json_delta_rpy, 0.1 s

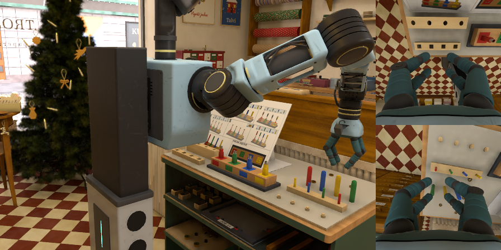R 459 -349 158, -1 0 -100, -18 98 0, 23, tips 19 -19 131, 19 20 131, -19 20 131, -19 -20 132. L 370 280 195, 0 -1 -100, 0 -100 1, 30, tips 18 23 131, 19 -23 131, -19 -23 131, -19 23 131. Base. Camera -483 -801 481, 60 77 -23, 79 -61 1

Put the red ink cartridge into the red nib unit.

{"right": {"position": {"x": 1.3, "y": -1.6, "z": -12.2}}}
